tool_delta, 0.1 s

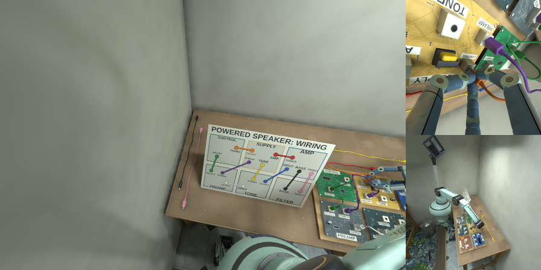R 687 690 217, -64 75 16, -73 -66 17, 4, tips 0 -5 144, 12 6 146, -11 5 146. Base. Camera 754, 0 84 54, 100 0 0

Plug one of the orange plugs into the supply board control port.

R500498503500500500511t500506497i467490476m533490475
